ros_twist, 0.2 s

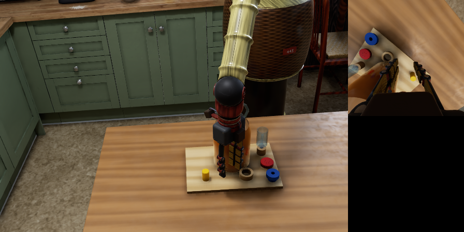R 628 -468 100, -1 0 -100, 42 -91 0, 47. Camera 1425 -840 929, -79 21 -58, 31 95 -8

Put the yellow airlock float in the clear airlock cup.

twist: {linear: {x: -0.097, y: -0.148, z: 0.024}, angular: {x: 0.00, y: 0.00, z: 0.00}}
gripper: {position: 0.047}
